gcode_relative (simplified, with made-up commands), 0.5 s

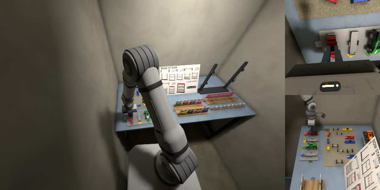R 425 224 849, -2 -1 -100, 8 -100 0, 11. Base. Head -3 48. Camera 2 146 1563, 67 -3 -74, -5 -100 0

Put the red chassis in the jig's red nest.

G91 G1 X2.2 Y-0.1 Z-5.5 A0.1 B1.0 C0.0 S0.1
